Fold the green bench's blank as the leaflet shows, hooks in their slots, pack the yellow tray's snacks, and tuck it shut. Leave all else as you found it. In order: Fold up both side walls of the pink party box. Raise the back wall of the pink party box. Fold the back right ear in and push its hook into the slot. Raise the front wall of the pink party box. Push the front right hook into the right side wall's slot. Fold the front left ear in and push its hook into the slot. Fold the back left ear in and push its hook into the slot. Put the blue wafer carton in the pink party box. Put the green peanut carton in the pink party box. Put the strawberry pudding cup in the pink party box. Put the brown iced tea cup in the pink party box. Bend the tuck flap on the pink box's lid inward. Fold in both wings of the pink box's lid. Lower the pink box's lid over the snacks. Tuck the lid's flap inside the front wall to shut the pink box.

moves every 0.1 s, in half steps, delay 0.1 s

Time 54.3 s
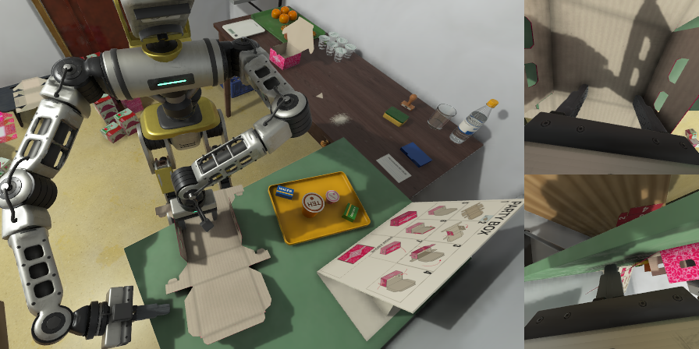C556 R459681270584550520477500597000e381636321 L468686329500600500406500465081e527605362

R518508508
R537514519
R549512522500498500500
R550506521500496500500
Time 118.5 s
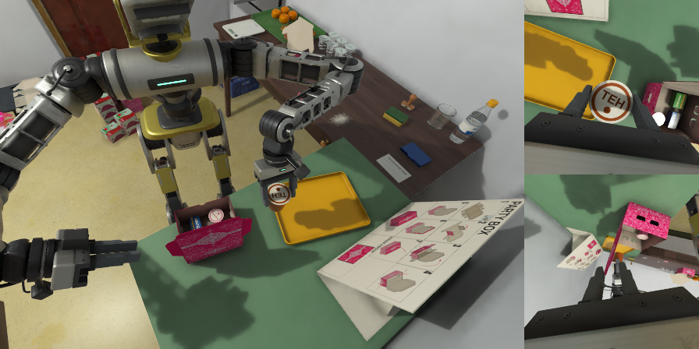C556 R449636291582550528448546572027e359632327 L522654332513595470408501462068e566605403

L404492461e450486416
L406498455499502502500e440490415
L408498451e436490423
L411500453e430494427
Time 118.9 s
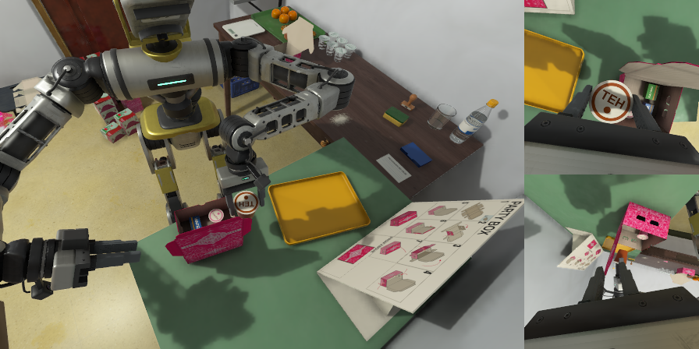C556 R449636291582550528448546572027e359632327 L501653323512595470407500464068e555602384

L422502458e435498440
L436510467e447500456
L461526480
L483542490
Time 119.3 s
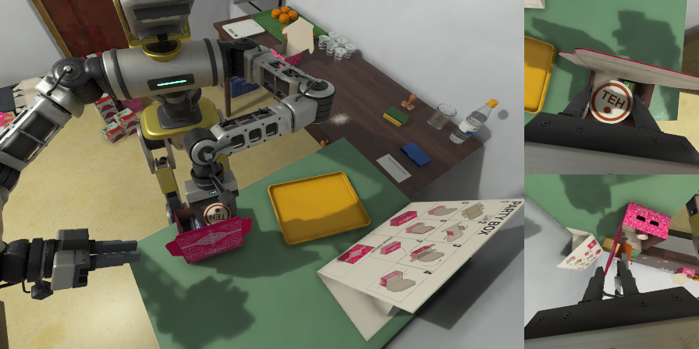C556 R449636291582550528448546572027e359632327 L485654315512595470407500464068e541602371

L495560498
L500568500
L500562500
L502550501
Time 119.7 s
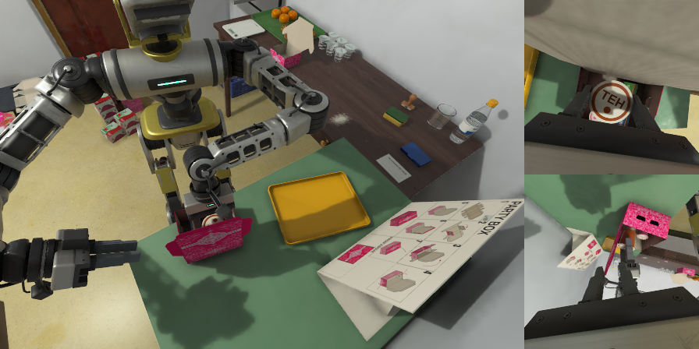C556 R449636291582550528448546572027e359632327 L484666314512595470407500464068e539608369

L500538500
L500526500
L500512500
hold
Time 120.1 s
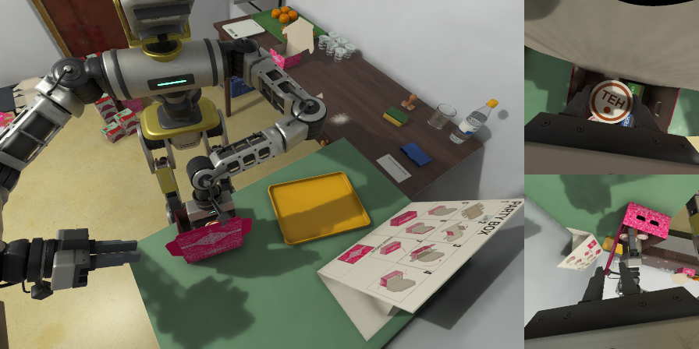C556 R449636291582550528448546572027e359632327 L484675314512595470407500464068e538613368

hold
L499502502500500500509
hold
hold
hold
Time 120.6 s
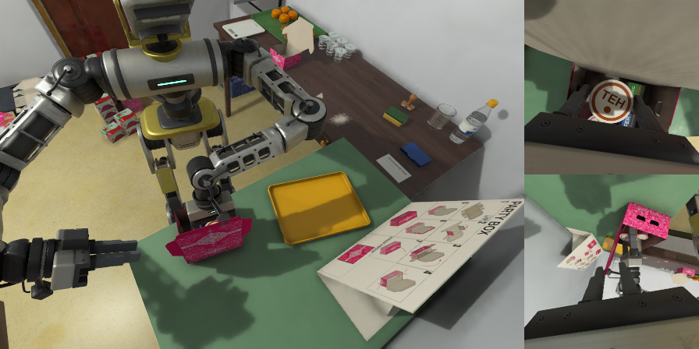C556 R449636291582550528448546572027e359632327 L484675314512595470407500464077e538613368

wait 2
L501486498
L501464498
L503446503501498503500e505470504
L507442510503494508500e518466515
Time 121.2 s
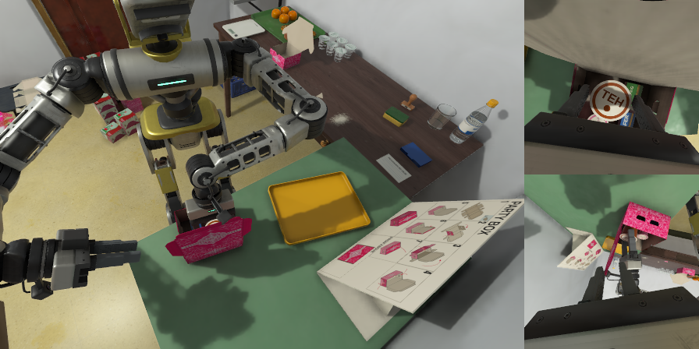C556 R449636291582550528448546572027e359632327 L484672314511595470407500464077e539612368

L510450516505490518500
L514464522506486525500
L515472524506482529497
L517478525508482530500
